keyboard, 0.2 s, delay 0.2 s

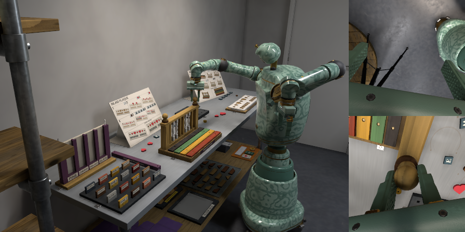R 139 606 1937, 0 100 0, -100 0 6, 31. L 521 564 1351, 0 100 -1, 2 1 100, 110. Base. Camera 839, 0 35 94, 100 0 0

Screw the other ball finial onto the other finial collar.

R> e25 x7
